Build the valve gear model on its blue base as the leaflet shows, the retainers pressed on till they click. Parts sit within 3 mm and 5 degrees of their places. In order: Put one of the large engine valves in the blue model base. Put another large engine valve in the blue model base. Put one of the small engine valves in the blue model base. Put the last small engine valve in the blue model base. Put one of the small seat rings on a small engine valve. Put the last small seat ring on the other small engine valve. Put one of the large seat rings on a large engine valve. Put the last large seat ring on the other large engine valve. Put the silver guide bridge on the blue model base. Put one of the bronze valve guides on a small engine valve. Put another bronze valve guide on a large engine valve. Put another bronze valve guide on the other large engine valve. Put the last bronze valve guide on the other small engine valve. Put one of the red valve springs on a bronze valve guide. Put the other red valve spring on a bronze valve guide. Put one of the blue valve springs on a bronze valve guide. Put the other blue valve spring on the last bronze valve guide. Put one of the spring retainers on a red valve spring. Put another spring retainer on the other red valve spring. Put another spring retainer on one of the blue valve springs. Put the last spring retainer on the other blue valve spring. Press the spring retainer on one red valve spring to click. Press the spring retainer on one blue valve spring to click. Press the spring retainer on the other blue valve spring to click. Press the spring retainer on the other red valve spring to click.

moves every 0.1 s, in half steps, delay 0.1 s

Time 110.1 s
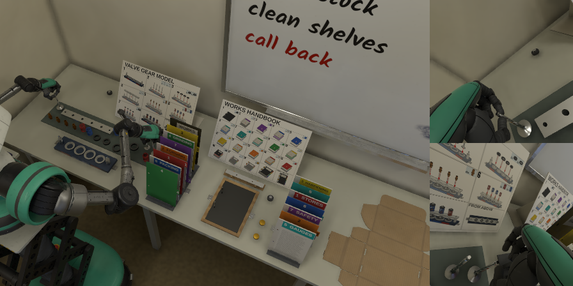C554 R435869519508600504589491544016t517525606i517569607m506543574r490540566l479539559e419826421 L304873591502600507457507410000t518465606i519447608m506457568r490460560l479460554e244822497

L532460451495506503500m500500497r500499497l500499498
L542466436493508504500
L552476424490510503500m500500497l500499498
L557484417489510504500
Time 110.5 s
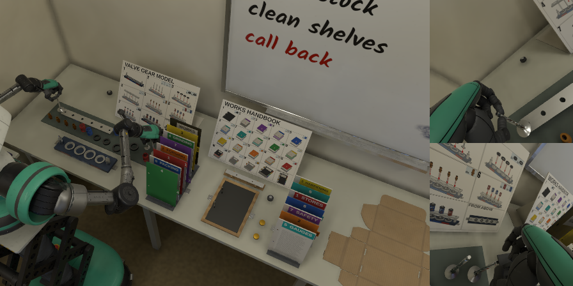C554 R435869519508600504589491544016t517525606i517569607m506543574r490540566l479539559e419826421 L311865580500600504452503412000t517465606i519447608m506457565r490459557l479459552e241822496

L558492414489510506500m500499498r499499499l500499499
L560496413489510506500
L560500413489510506500
L560504413489510506500t501495498m500499500r500498499e521512500
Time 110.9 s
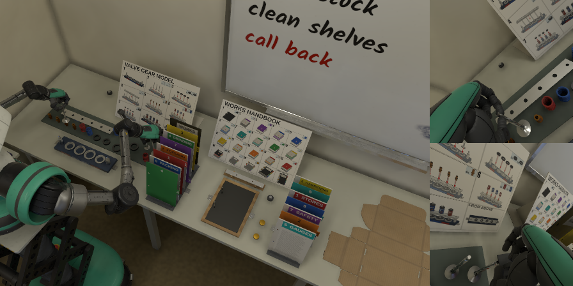C554 R435869519508600504589491544016t517525606i517569607m506543574r490540566l479539559e419826421 L324864561496600497446495416000t517465606i519447608m506456563r490459556l478458551e242824495

L560508413489510506500
L558510414489510506500
L557514417489510506500
L556514419492510507500
